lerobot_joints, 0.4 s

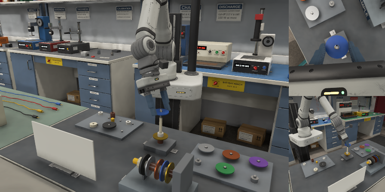R joints -2 31 105 37 33 98, 636 89 149, 24 34 -91, 80 -59 0, 53. Torso joints 504. Base. Camera 1400 225 466, -92 -23 -32, -25 97 0
{"j1.pos": -1.5, "j2.pos": 31.3, "j3.pos": 105.4, "j4.pos": 37.0, "j5.pos": 33.2, "j6.pos": 98.5, "grip.pos": 49, "t1.pos": 503.8, "forward.pos": 0.0, "left.pos": 0.0, "turn_left.pos": 0.0}

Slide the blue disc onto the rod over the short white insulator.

{"j1.pos": -1.5, "j2.pos": 37.6, "j3.pos": 106.8, "j4.pos": 45.7, "j5.pos": 27.4, "j6.pos": 88.4, "grip.pos": 44, "t1.pos": 503.9, "forward.pos": -0.2, "left.pos": 0.0, "turn_left.pos": 0.0}
